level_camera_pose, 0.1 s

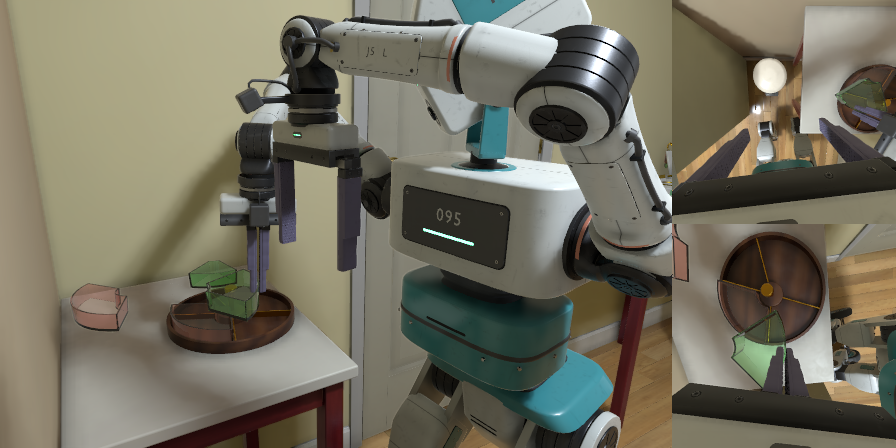R -143 346 802, -5 100 -1, 98 5 21, 5. L -29 209 614, 0 100 0, -61 0 79, 128. Base. Camera 471, 0 28 96, 100 0 0
R464587451495600499598505521005 L493552403500600500439500579128 B500500500

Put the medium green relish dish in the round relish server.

R465587452495600499600505505000
